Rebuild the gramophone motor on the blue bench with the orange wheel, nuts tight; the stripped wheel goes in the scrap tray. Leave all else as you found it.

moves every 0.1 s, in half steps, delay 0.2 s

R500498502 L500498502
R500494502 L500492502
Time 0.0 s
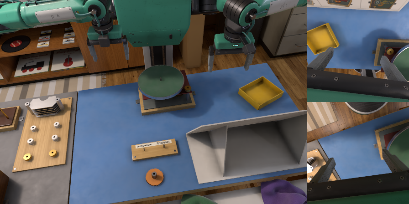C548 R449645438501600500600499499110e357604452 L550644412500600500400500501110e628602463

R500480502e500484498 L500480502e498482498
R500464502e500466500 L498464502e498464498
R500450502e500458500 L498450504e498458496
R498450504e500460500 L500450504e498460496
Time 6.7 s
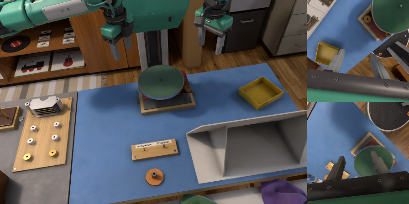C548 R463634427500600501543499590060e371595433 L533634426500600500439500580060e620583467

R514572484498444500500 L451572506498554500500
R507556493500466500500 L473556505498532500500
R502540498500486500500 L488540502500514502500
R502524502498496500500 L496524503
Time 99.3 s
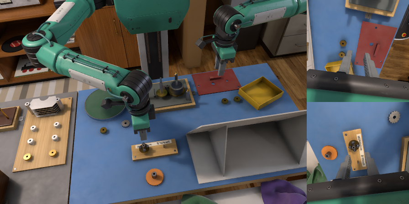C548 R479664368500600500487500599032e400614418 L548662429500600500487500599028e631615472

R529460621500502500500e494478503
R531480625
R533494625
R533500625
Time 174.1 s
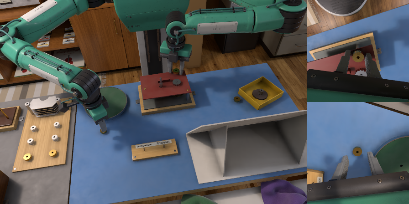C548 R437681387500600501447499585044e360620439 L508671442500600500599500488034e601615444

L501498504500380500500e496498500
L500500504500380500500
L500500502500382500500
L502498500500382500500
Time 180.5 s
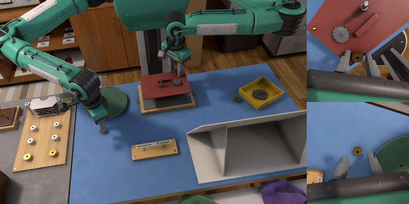C548 R437682387500600501447499585044e360620439 L508671442500600500416500554034e601618444

L500498502498382500500
L500498502500382500500
L502500502500380500500e502504500
L502498502500380500500
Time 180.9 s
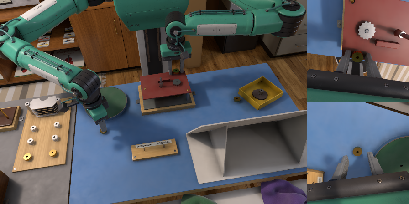C548 R437681387500600501447499585044e360619439 L508671442501600500402501479034e601618444

L502498502498388500500
L502498502498430500500
L501500504500476500500
hold
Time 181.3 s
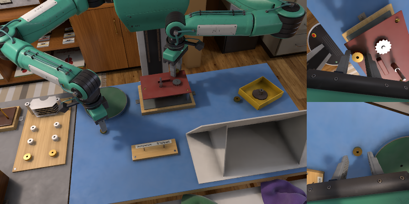C548 R437681387500600501447500585044e360620439 L508671442501600500450500414034e601619444

L500498502
hold
hold
R502504502 L502498502500546500466
R502512502 L502498502500592500500
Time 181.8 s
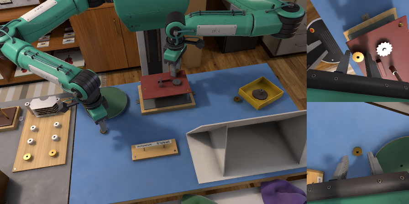C548 R437681387500600501447500585044e360620439 L508671442501600500453500412034e601619444

R502524500500498502500 L502500502500608500500e502490500
R502534500 L502500502500610500500
R502536502 L502498500502610500500
R500530502 L500498500502610500500
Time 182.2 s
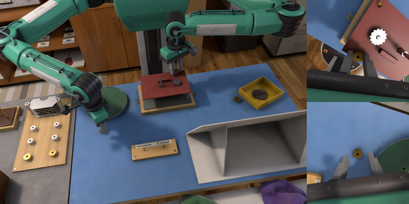C548 R437687387500600501447499585044e361623439 L508671442501600499406501467024e601618444

R500516502 L500498500500610500500
R502506502500500500460 L500498500500610500500e502496500
R502500502500500500460 L500498500500610500500
R500500502498500500467 L500498502500610500500
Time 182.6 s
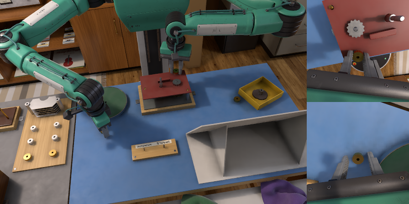C548 R437691387500600501447499584033e361624439 L508671442501600500412501547024e601618444

R500500502 L500498502500610500500
R500500502500500500500 L500498502502610500500e504496500
L498498502502610500500
L498498502502610500500
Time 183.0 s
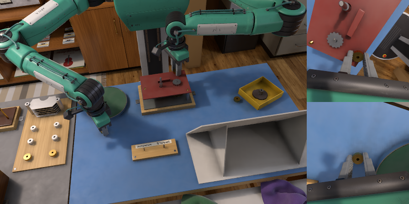C548 R438691387500600500447500585024e361624439 L508671442501600499465501594024e601617444

L498498502502610500500
L498498502502612500500e504496500
L498498504502610500500
L500498504502610500500
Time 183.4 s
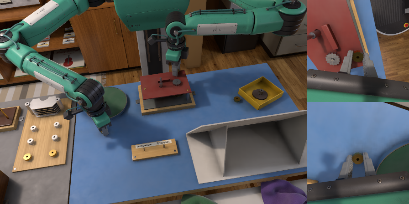C548 R438691387500600501447499584024e361624439 L508671442501600499545500589024e601617444

L500498504502610500500
L500498504502610500500
L500498504502610500500e498494498
Re502508498 L500498504502610500500
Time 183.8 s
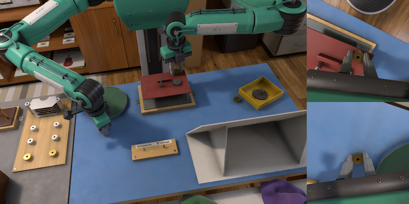C548 R438691387500600501446499584024e361624439 L508671442500600499596500527024e601616444

L500498504502610498500
L500498504500610500500
L501498504500612500500
L501498504500604500500
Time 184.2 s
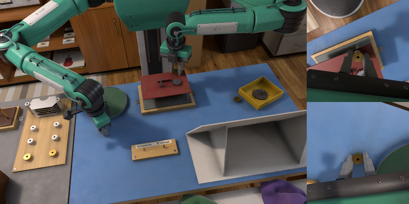C548 R437691387500600500447499585024e361624439 L508671442500600500585500447024e601614444

L501498504500564500500
L502498502500514500510
L502498502500454500500
L502498502500406500500e498498500
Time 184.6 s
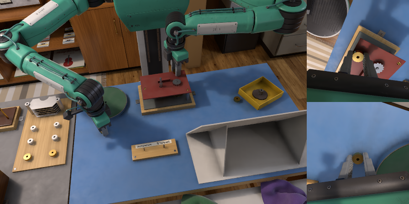C548 R437691387500600500447500584024e361624439 L508671442500600500541499409024e601615444

L502500502500384500500
L500498502500380500500
L500498502500380500500
L502498502500380500500
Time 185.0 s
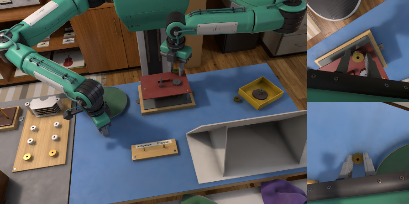C548 R437691387500600500447500584024e361625439 L508671442500600500590500456034e601615444

L502500502500380500500e498498500
Re502498498 L502500502500382500500
L500498502498382500500
L500498502498380498500
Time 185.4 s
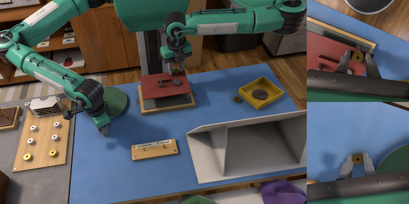C548 R437691387500600500447500584024e361625439 L508672442500600500590500543034e601615444

L501500504500380500500
L502498502500380500500
L502498502500380500500
L500500502500382500500
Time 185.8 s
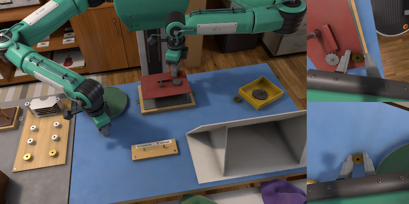C548 R437691387500600500447500584024e361624439 L508671442500600500523500597034e601615444

L500500502500382500500
L500498500500380500500e498504500
L502498500498380500500
L502498502498382500500
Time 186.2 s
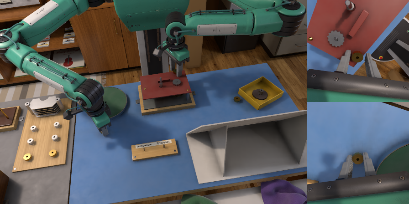C548 R437691387500600500447499584024e361624439 L508671442501600500430500571034e601617444

L502498502500382500500e502506502
L500500502500380500500
L500500502498380500500e500502498
L501500504498380500500
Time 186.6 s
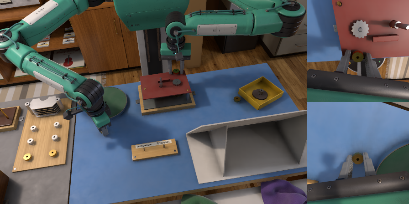C548 R437691387500600501447499584024e361623439 L508671442501600500401501490034e601618444

L502496502500380502500
L500496500500390502500
L502500502500432500500
L500500502500484500466
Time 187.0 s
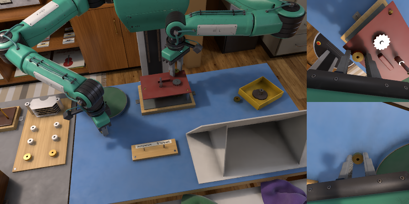C548 R437691387500600501447499584024e361625439 L508671442500600500437500423034e601619444

L500500502500542500500e502494500
L502498502500588500500
L502498502500610500500
L502498502500614500500
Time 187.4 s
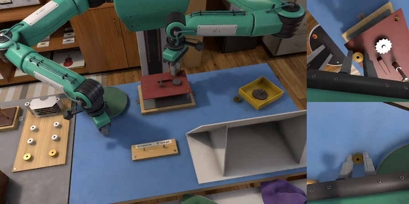C548 R437691387500600501446499584024e361624439 L508671442500600500434500425024e601619444

L500498502500612500500e502496500
L500498502500612500500
L500498502500612500500
L500498502500612500500
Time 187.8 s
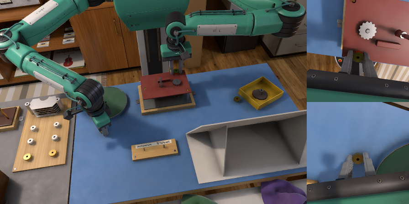C548 R437691387500600501447499584024e361624439 L508671442501600500400501499023e601619444

L500498502500612500500
L500498502502614500500e500492498
L500498502502614500500
L500498502500612500500
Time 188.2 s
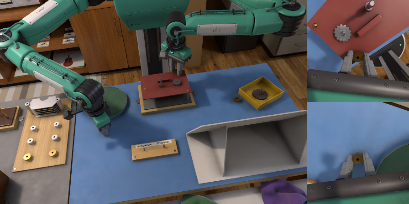C548 R437691387500600501446499584024e361623439 L508671442500600499433501574023e601618444

L500498502500612500500e502496500
L500498502500612500500
L500500502500614500500
L500500502500614500500
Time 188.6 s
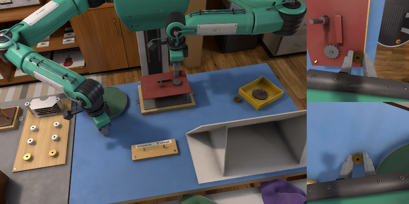C548 R437691387500600501447499584024e361624439 L508671442501600500511500599022e601617444

L500498502500612500500e502496500
L500498502502612500500
L500498502502612500500
L500498502500612500500e500496500
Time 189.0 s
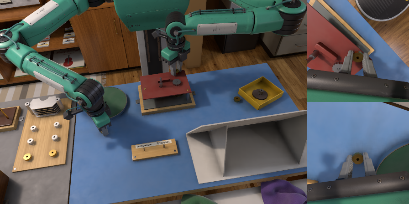C548 R437691387500600501446499584024e361624439 L508672442500600499582500557022e601616444

L500498502500612500500
L500498502500614500500
L500498502500614500500
L500498502500604500500e502494500
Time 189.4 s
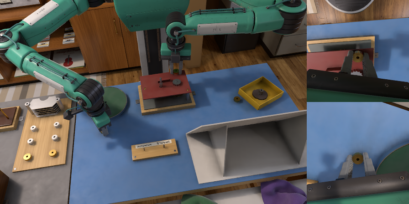C548 R437691387500600500446499584024e361624439 L508672442500600500597500477022e601615444

L500498502500566500500
hold
L500498502500506500500
hold
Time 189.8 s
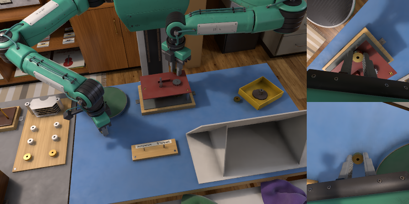C548 R437691387500600501446499584024e361624439 L508672442500600499567499426022e601614444

L500498502500502500522
hold
hold
L502500502
L502498502
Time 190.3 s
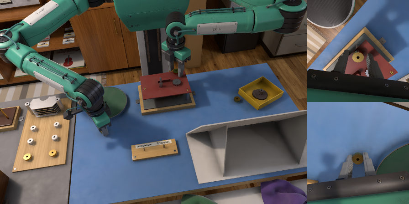C548 R437691387500600500446499584024e361624439 L508671442500600500567499425044e601614444

L502492502
L502482502
L502468502
L502456500500496500500
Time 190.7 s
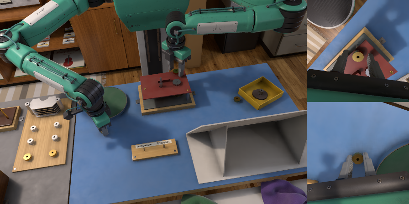C548 R437691387500600500446499584024e361624439 L508670442500600500566499425044e601613444

L510462497500482500500
L523476491500464500500
L542490485500438500500
L557496481500416500500e548496536
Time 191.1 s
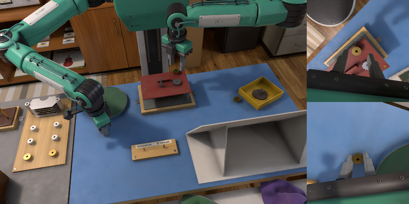C548 R437691387500600500446500584024e361624439 L510663441500600499573499432044e602610445

L567498478500400500500e557492545
L569500476500394500500
L571500477500392500500
L571498477500390500500
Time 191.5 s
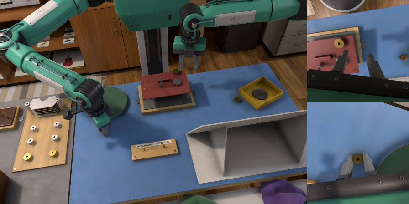C548 R437691387500600500446499584024e361624439 L522662436500600500600500490044e612608452

L569498476498392498500e543500546
L570498474498392498500e539494545
L570498474500390500500e535498545
L569500476500392500500e531502542
